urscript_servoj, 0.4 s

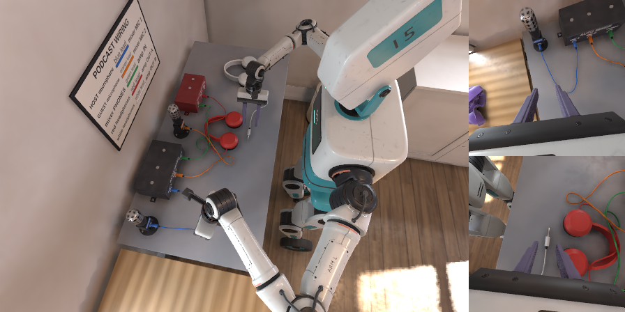R joints 52 65 -67 122 -97 72 -38, 363 -197 861, -1 34 -94, 100 -1 -1, 46. L joints 98 70 -92 119 -102 84 41, 468 330 999, 32 7 -94, -13 -99 -11, 45. Torso joints 382. Base. Camera 315 481 1854, 8 -44 -89, -99 -16 -1
servoj([0.9137, 1.1341, -1.1734, 2.1210, -1.6891, 1.2607, -0.6616]) # right
rq_move(163) # right
servoj([1.7169, 1.2236, -1.6137, 2.0783, -1.7745, 1.4633, 0.7175]) # left
rq_move(164) # left
set_torso([0.382])
set_base([0.000, 0.000, 0.0000])

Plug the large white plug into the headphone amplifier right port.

servoj([0.8861, 1.1101, -1.1921, 2.0990, -1.7286, 1.2334, -0.6621]) # right
rq_move(196) # right
set_base([0.000, 0.000, 0.0001])
